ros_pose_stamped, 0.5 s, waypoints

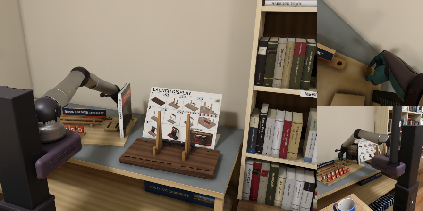R 824 82 34, 1 -6 -100, 100 5 1, 11, tips 15 28 124, 16 65 125, 7 44 69, -10 40 61, -21 40 55. Base. Camera -788 -826 802, 86 35 -36, 38 -93 -1
pose: {position: {x: 0.8237, y: 0.0824, z: 0.0345}, orientation: {x: 0.690, y: 0.723, z: -0.020, w: 0.026}}
gripper: {position: 0.0113}
thumb: {thumb_x: 0.0145, thumb_y: 0.0280, thumb_z: 0.1239}
index: {index_x: 0.0156, index_y: 0.0647, index_z: 0.1253}
middle: {middle_x: 0.0066, middle_y: 0.0439, middle_z: 0.0693}
ring: {ring_x: -0.0098, ring_y: 0.0401, ring_z: 0.0609}
little: {little_x: -0.0207, little_y: 0.0397, little_z: 0.0548}
base: {forward: 0.0000, left: 0.0000, turn_left: 0.000}

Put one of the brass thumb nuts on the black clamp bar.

pose: {position: {x: 0.8241, y: 0.0820, z: 0.0486}, orientation: {x: 0.690, y: 0.723, z: -0.020, w: 0.025}}
gripper: {position: 0.0000}
thumb: {thumb_x: 0.0162, thumb_y: 0.0456, thumb_z: 0.1191}
index: {index_x: 0.0178, index_y: 0.0479, index_z: 0.1203}
middle: {middle_x: 0.0067, middle_y: 0.0439, middle_z: 0.0645}
ring: {ring_x: -0.0098, ring_y: 0.0411, ring_z: 0.0579}
little: {little_x: -0.0211, little_y: 0.0405, little_z: 0.0518}
base: {forward: 0.0000, left: -0.0001, turn_left: 0.000}
